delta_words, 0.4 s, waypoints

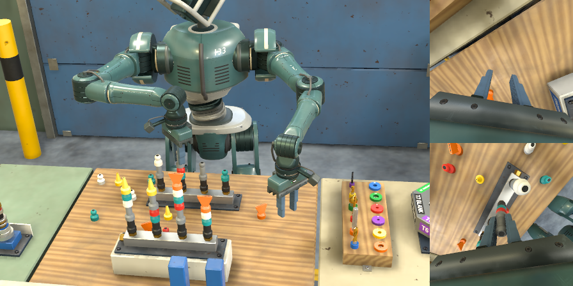R -166 1018 1634, -1 100 0, -54 0 84, 18. L 146 1072 1423, -1 100 -1, -78 -1 -63, 36. Base. Camera 1179, -3 51 86, 100 6 0

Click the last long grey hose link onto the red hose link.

R down 17 tipaway 0 close 10 L down 1 near 1 tipaway 0 B500500500
